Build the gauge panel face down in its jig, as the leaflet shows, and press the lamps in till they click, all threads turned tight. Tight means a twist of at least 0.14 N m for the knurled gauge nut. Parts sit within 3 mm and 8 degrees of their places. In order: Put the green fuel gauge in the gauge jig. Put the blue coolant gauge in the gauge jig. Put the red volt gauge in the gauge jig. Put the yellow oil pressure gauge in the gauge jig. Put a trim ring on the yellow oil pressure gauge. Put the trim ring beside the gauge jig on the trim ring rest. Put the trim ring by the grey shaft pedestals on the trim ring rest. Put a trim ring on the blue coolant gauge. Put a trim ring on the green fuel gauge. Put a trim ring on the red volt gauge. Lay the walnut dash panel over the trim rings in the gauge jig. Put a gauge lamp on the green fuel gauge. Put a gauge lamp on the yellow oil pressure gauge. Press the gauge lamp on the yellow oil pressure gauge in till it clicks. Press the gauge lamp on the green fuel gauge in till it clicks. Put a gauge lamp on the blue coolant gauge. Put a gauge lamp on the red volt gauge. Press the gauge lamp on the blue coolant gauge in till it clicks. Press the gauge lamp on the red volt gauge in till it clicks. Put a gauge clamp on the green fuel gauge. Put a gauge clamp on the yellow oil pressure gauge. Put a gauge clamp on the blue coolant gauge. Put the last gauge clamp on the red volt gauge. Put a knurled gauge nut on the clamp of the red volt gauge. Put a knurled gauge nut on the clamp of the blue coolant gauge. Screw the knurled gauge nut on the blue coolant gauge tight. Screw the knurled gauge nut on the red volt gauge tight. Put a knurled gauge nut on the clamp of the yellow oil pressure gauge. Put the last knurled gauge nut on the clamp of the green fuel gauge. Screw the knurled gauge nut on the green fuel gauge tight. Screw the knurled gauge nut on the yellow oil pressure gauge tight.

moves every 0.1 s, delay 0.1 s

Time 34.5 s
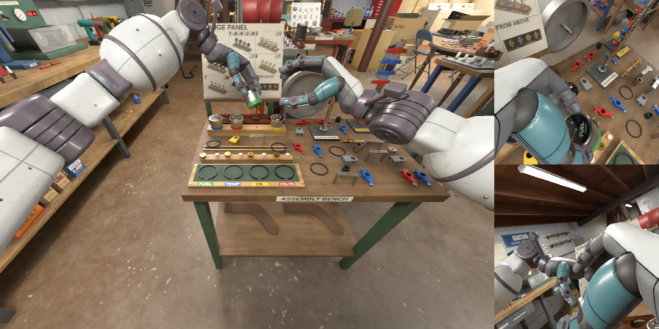C544 R523538364405522523509449586070t522513653i530603655m506603655e653575257 L502556395548564440450464421050t521478653i530408655m506408654e402546316 E500543

R482495505503502516500e457572510 L492489485483485495500
R486496504502501513500e459560507 L490487483481483494500
R491497502502501508500e471539503 L490487481479482494500
Re485518501 L491487480478482494500
L492487479479482494500
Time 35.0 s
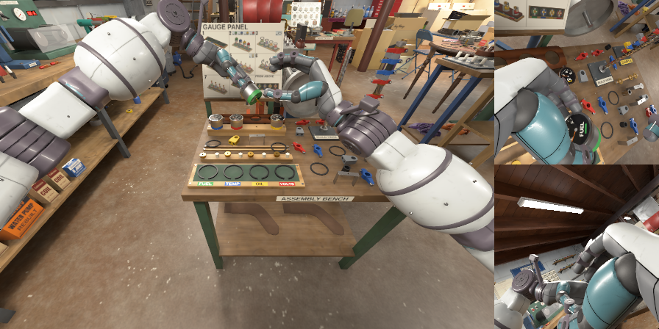C544 R517534366403500526522449583070t522513653i530603655m506603655e638599260 L498548387571539441469441425050t521478653i530408655m506408654e389550309 E500543

L492487479479481494500
L491486480479481494500
L491487480478482494500
L492487480479483495500
L493487481481484495500e474496480
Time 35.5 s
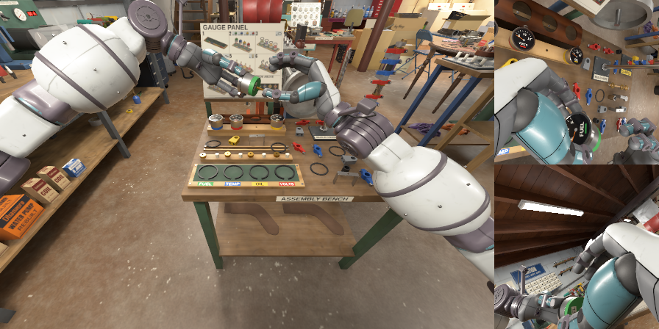C544 R517535366403500526522449583070t522513653i530603655m506603655e637599260 L495541378589513457484420442050t521478653i530408655m506408654e376553300 E500543

L494490484485487496500
L496493489489491497500
L498496495494495498500
L500499498
hold
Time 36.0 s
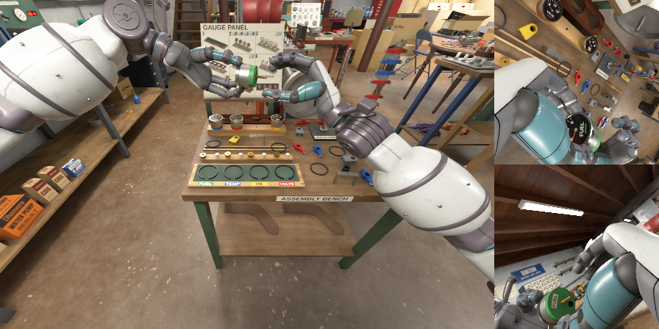C544 R517534366403500526522449583070t522513653i530603655m506603655e637599260 L493536372597499475488409460050t521478653i530408655m506408654e367551293 E500543

hold
R490498501500500501500
R481497502
R476498504501499501500
R478498504
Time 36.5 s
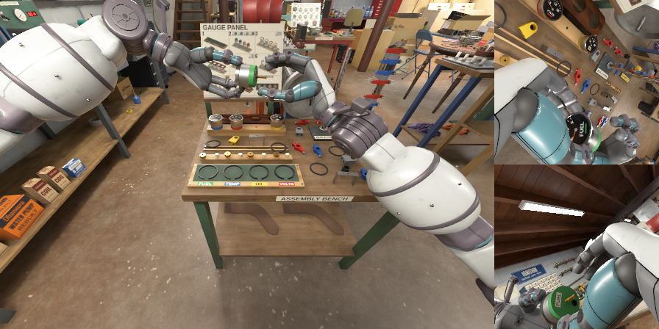C544 R512534367403499526522449583070t522513653i530603655m506603655e631603264 L493536371597498475488409461050t521478653i530408655m506408654e366551293 E500543

R482499504
R486499503
R491500502
hold
hold
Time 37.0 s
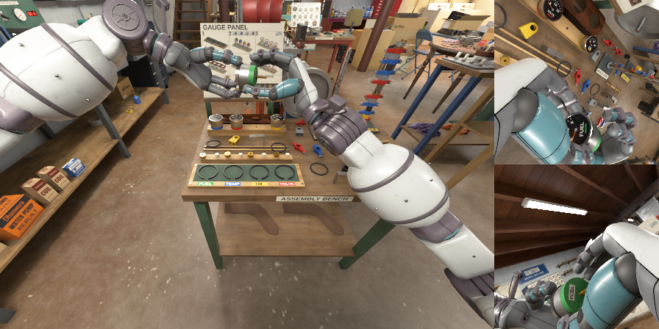C544 R504533368403499525522448583070t522513653i530603655m506603655e626605268 L493536371597498475488409461050t521478653i530408655m506408654e367551293 E500543

Rt500502500i500499500m500498500
Rt500505500i500496500m500495500
Rm500495500
Rt500504500i500496500m500495500
Rt500504500i500495500m500495500
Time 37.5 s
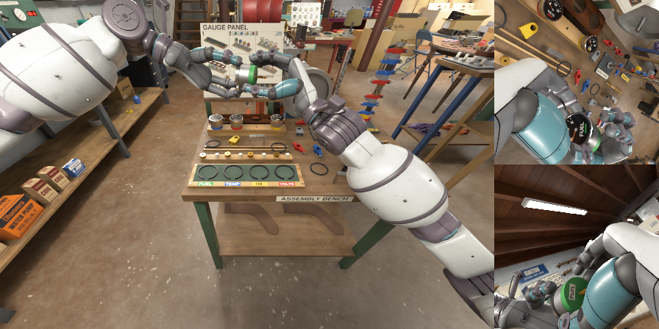C544 R504533368403499525522448583061t522517653i530599655m506598655e626606268 L493536371597498475488409460050t521478653i530408655m506408654e366551293 E500543

Rt500504500i500495500m500495500
Rt500499500i500494500m500495500
Ri500494500m500495500
Ri500494500m500495500
Ri500494500m500495500
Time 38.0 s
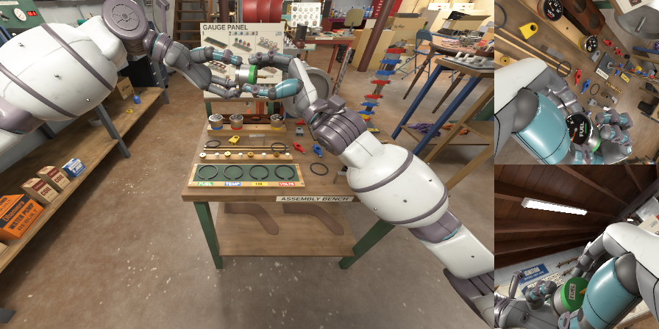C544 R504533368403499525522448583053t522517653i530591655m506591655e626606268 L493536371597498475488409461050t521478653i530408655m506408654e366551293 E500543

Ri500493500m500495500
Ri500493500m500495500
Ri500499500m500495500
Ri500500499m500495500
Rt500503500i500496499m500499500
Rt500511499i500491498m500498499
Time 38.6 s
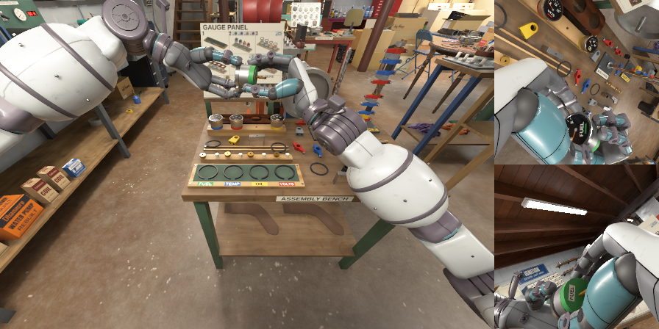C544 R504533368403499525522448583047t522516653i530585655m506583655e626606268 L493536371597498475488409461050t521478653i530408655m506408654e366552293 E500543

Rt501519498i500486497m500496498
Rt501524496i500483496m500493497
hold
Rt502524496i499483495m500492497
hold
Lt504478496m501507499
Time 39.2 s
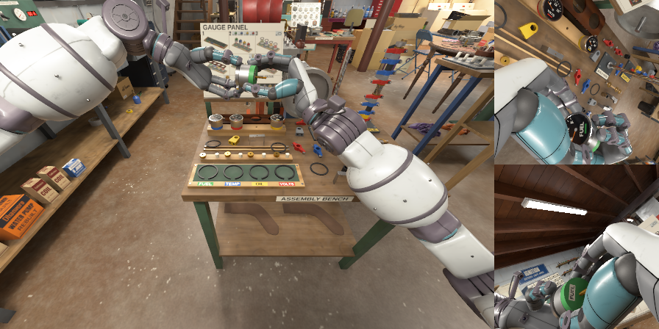C544 R504533368403498525522448583044t521519653i530583655m506582654e625606268 L493536371597498475488409461050t521478653i530408655m506408654e366552293 E500543

hold
Lt502483497i500512498m501505499
Lt500494499i500504499m500502499
Lt499500500i499500500m499500500
Lt500501500i500499500m499500500
Lt500501500m500499500
Lt500501500i500499500
L500500500t500503500i500498500m500497500
Lt500506500i500493500m500493500
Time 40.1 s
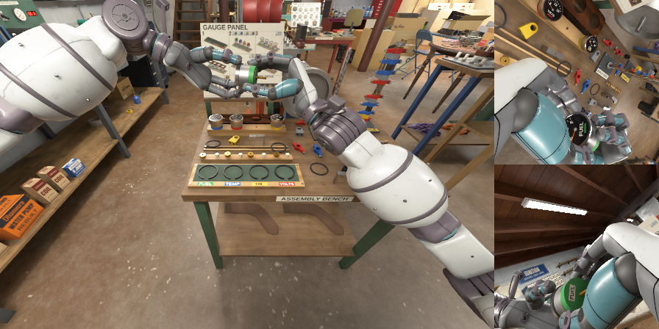C544 R504533368403499525522448583043t521519653i530583655m505582654e626606268 L493536371597498475488409461055t521480653i530405655m505405654e366551293 E500543

Lt500506500i500491500m501491500
Li500494500m501495500
Li500498500m500499500
hold
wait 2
R504501497498501498500 L488500503
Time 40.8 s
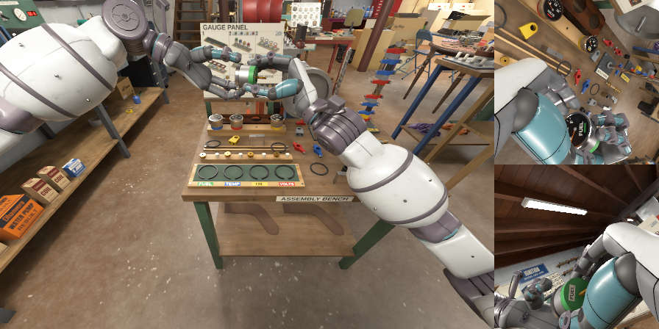C544 R504533368403499525522448583043t521519653i530583655m505582654e626606268 L493536371597498475488409461069t521487653i530397655m506398654e366552293 E500543

R506503494496502494500 L477501507501501501500
R497506491493504487500 L473504512506506502500
R484510491490506481500 L478507517513511503500
R477513492487507478500e510457527 L485510521517515504500
R476514493486508477500e502456534 L490511521519517505500
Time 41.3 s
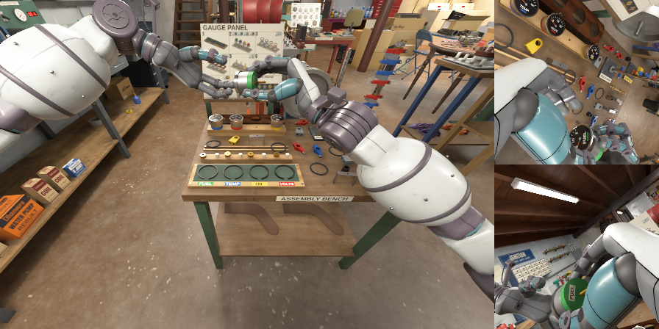C544 R501538365407521530518455587043t521519653i530583655m505582654e633592274 L482538377594505465486414451069t521487653i530397655m506398654e368553294 E500543

R476513492486508476500 L495511519520518506500
R475513491486507476500 L496510518521518506500
R474514491486507476500 L496510518521518506500e521492517
R474514492486507476500 L495510518520518506500
R474514493486507476500e457461547 L495510518520518506500
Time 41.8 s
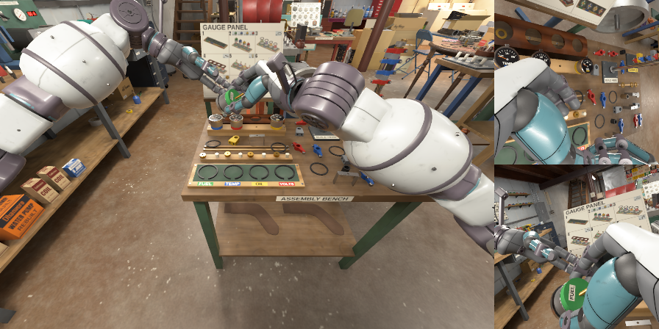C544 R488547361429563531515471595043t521519653i530583655m505582654e621573295 L478545386576531443474435429069t521487653i530397655m506398654e380550304 E500543

R473514493486507476500e450460546 L496511517520518505500
R473514493487507476500e446462542 L496510516521518505500
R472515493486507476500e441464538 L496511516521517506500
R472516494486507476500e438460534 L496509516521517506500
R472518494486507476500e441450529 L496510516520518506500
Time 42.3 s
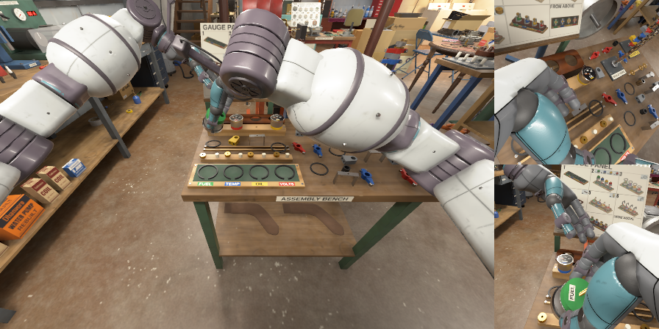C544 R476557356465592517518488598043t521519653i530583655m505582654e593554316 L475552395552560439454459421069t521487653i530397655m506398654e390546310 E500543

R474525494488507478500e450447521 L496511515520518505500
R478532495490506481500e457452514 L496510515521518505500
R485539497492504487500e474461507 L496511514521518506500
R492543499495502493500e486468503 L496511514521518506500
R498543500e497480500 L496511514520518506500
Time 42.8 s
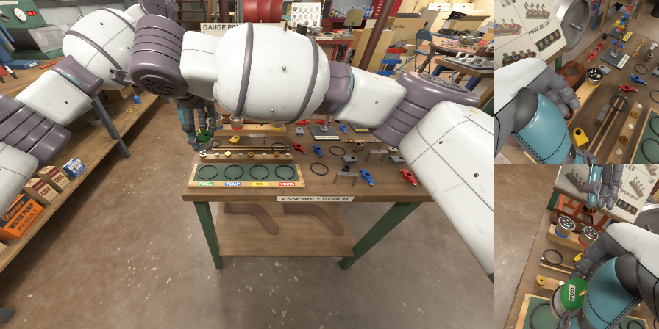C544 R466574353498600501526499597043t521519653i530583655m505582654e575532323 L472559403527584453432482429069t521487653i530397655m506398654e397543314 E500543

R500542500e499501500 L496512513520518506500
R500532500e500511500 L495511514521518505500
R500524500 L495514513520517505500
R500512500500500500500 L495517513520517505500
L495522511518516505500
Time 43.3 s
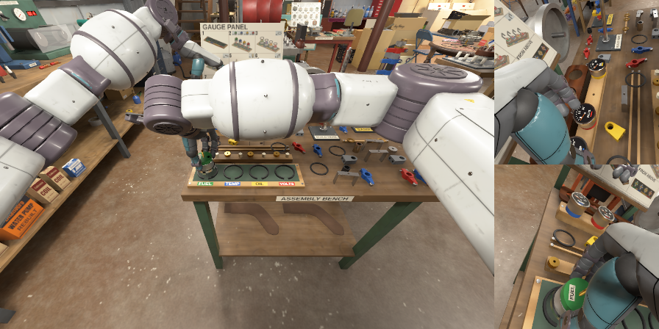C544 R466591353499600500526500596043t521519653i530583655m505582654e575534323 L468566411507598481413497451069t521487653i530397655m506398654e398545314 E500543

L496530508513512504500
L497535505508507502500e494517494
L499533502504503501500
L500523501
L501512500
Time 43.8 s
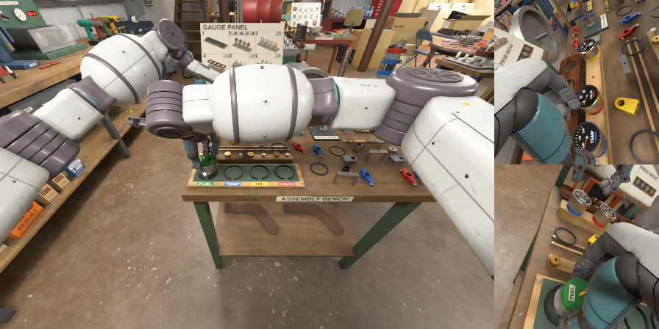C544 R466592353500600501526500596043t521519653i530583655m505582654e575534323 L466581415501600498407500464069t521487653i530397655m506398654e396552312 E500543

hold
hold
L500500499
R500500500 L500501500
R501503501499500501500 L500506501
R502507502498499503500 L500511502500501500500
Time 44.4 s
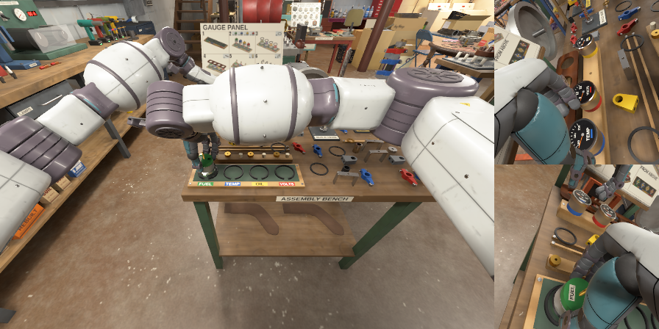C544 R466592353499600500526500596043t521519653i530583655m505582654e576535323 L466584415500600499407500464069t521487653i530397655m506398654e396554312 E500543

R502506502 L500514502
R501502501499500501500 L501512502
L500510501
L500509500
hold
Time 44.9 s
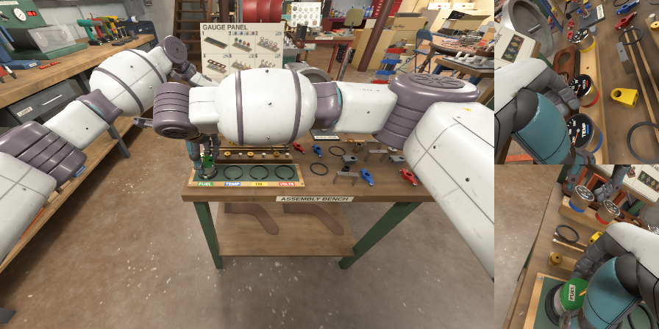C544 R466594354497600498526502597043t521519653i530583655m505582654e577536322 L466590416500600498406500465069t521487653i530397655m506398654e397557312 E500543

hold
L500500500
hold
R500500500
R500502500
R500505500
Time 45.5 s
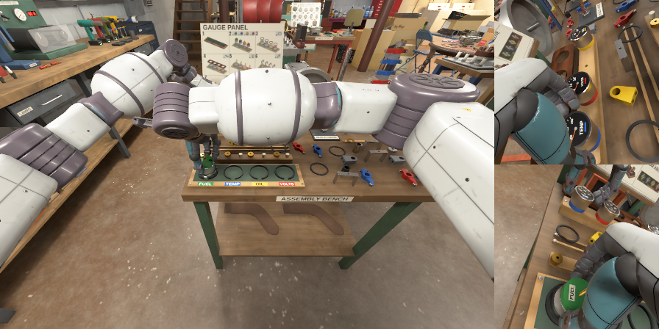C544 R466594354497600498526502597043t521519653i530583655m505582654e577537322 L467591416500600499406500465069t521487653i530397655m506398654e397557312 E500543

R500506500
R500505500t501524496m501493498
R500503500
hold
hold
Rt500512499i500491498m500496499 Lt500496500i500503500m500503500
